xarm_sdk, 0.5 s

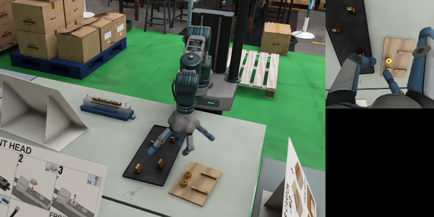R 684 82 966, -1 0 -100, 76 65 -1, 31, tips 0 -25 156, 123 0 139, 0 25 155, -123 0 139. Base. Camera 1657 306 1703, -83 -26 -50, -32 95 4
arm.set_servo_cartesian([684.0, 82.4, 965.8, -179.6, -0.2, 130.7])
arm.set_gripper_position(167)
arm.move_thumb(0.0, -25.4, 155.9)
arm.move_index(122.6, 0.0, 139.4)
arm.move_middle(0.0, 25.1, 155.1)
arm.move_ring(-122.8, 0.0, 139.3)
base.move(0.0, 0.0, 0.0)

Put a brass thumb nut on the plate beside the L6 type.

arm.set_servo_cartesian([709.6, 120.1, 919.6, -180.1, 0.2, 138.4])
arm.set_gripper_position(210)
arm.move_thumb(0.0, -29.2, 157.5)
arm.move_index(124.3, 0.0, 137.7)
arm.move_middle(0.0, 29.7, 157.4)
arm.move_ring(-123.8, 0.0, 138.3)
